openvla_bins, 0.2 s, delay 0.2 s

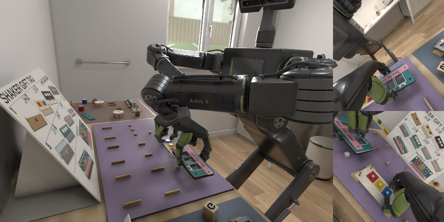R 1 117 737, -6 95 31, -78 15 -61, 15, tips 17 26 107, 18 67 108, 7 44 70, -10 41 62, -21 40 56. L 71 136 544, -6 95 31, -92 7 -39, 55, tips 15 -11 124, 25 -81 125, 6 -81 125, -10 -43 56, -22 -42 51. Base. Camera 345, 5 -95 -31

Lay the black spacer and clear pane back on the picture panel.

128 123 126 128 128 128 38 128 128 128 128 128 128 128 128 129 128 128 129 128 128 129 128 128 128 128 128 128 106 128 128 128 128 128 128 128 128 128 128 128 128 128 128 128 128 128 128
